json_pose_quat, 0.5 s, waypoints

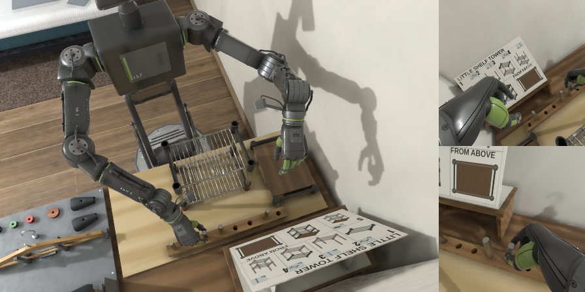R 680 -29 117, 7 51 -86, 99 -14 -1, 2, tips 15 35 124, 17 60 125, 7 44 67, -10 40 59, -21 39 53. L 637 246 382, 10 -23 -97, -96 24 -15, 21, tips 15 -22 124, 15 -72 125, 7 -43 74, -10 -40 66, -21 -39 59. Base. Camera 916 -64 1208, -44 18 -88, 40 92 -1
{"right": {"position": [0.680, -0.029, 0.117], "rotation": [0.178, -0.728, -0.631, -0.200], "gripper": 0.002, "thumb": [0.015, 0.035, 0.124], "index": [0.017, 0.060, 0.125], "middle": [0.007, 0.044, 0.067], "ring": [-0.010, 0.040, 0.059], "little": [-0.021, 0.039, 0.053]}, "left": {"position": [0.637, 0.246, 0.382], "rotation": [0.030, 0.603, -0.788, 0.122], "gripper": 0.021, "thumb": [0.015, -0.022, 0.124], "index": [0.015, -0.072, 0.125], "middle": [0.007, -0.043, 0.074], "ring": [-0.010, -0.040, 0.066], "little": [-0.021, -0.039, 0.059]}, "base": [0.000, 0.000, 0.000]}

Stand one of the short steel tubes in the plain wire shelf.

{"right": {"position": [0.678, -0.029, 0.157], "rotation": [0.178, -0.727, -0.633, -0.200], "gripper": 0.000, "thumb": [0.017, 0.050, 0.119], "index": [0.018, 0.046, 0.120], "middle": [0.007, 0.044, 0.063], "ring": [-0.010, 0.042, 0.056], "little": [-0.021, 0.040, 0.052]}, "left": {"position": [0.638, 0.246, 0.382], "middle": [0.006, -0.043, 0.074], "ring": [-0.010, -0.040, 0.065], "little": [-0.021, -0.039, 0.060]}}
